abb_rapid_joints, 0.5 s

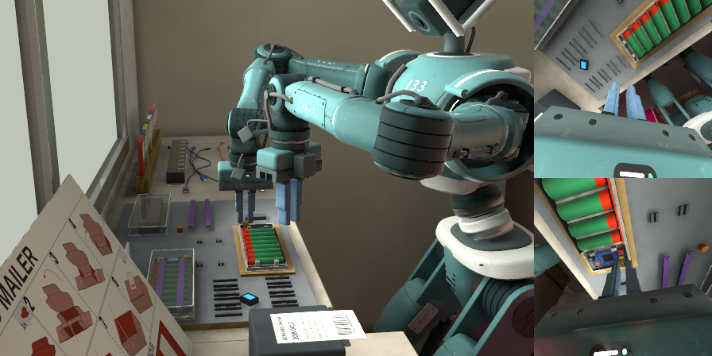R joints 101 22 -110 101 -85 81 -13, 426 -85 44, 0 -15 -99, 100 0 0, 10. L joints 100 50 -90 122 99 -93 21, 370 172 133, 0 0 -100, -78 -62 0, 13. Torso joints 362. Base. Camera 517 1170 485, -10 -96 -27, -99 11 0
T_ROB_R: MoveAbsJ [101.2,21.9,-110.2,101.5,-84.7,81.1,-12.8], vmax, fine, tool0;
T_ROB_R: g_MoveTo 10.4;
T_ROB_L: MoveAbsJ [99.8,49.8,-90.2,122.4,99.2,-92.7,21.1], vmax, fine, tool0;
T_ROB_L: g_MoveTo 13.5;
Set_torso [361.7];
Set_base [0.0,0.0,0.0];

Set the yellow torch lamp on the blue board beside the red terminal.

T_ROB_R: MoveAbsJ [100.3,21.7,-110.8,101.2,-85.6,80.4,-12.7], vmax, fine, tool0;
T_ROB_R: g_MoveTo 0.3;
T_ROB_L: MoveAbsJ [99.8,49.8,-90.2,122.3,99.2,-92.7,21.1], vmax, fine, tool0;
